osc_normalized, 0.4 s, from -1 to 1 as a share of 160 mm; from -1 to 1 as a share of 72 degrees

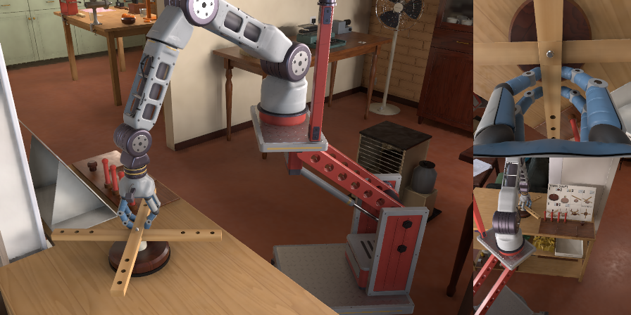R 677 369 827, 1 2 -100, 100 -6 1, 24, tips 18 -21 146, 18 19 146, -18 19 146, -18 -20 146. Base. Camera 471 1413 1548, -6 -89 -45, -100 6 1

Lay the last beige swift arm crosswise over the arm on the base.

[-0.006, -0.002, -0.030, -0.002, 0.001, 0.001, 0.86, 0.000, 0.000, 0.000, 0.000, 0.000, 0.000, 0.000, 0.000, 0.000, 0.000, 0.000, 0.000, 0.000, 0.000, 0.000]
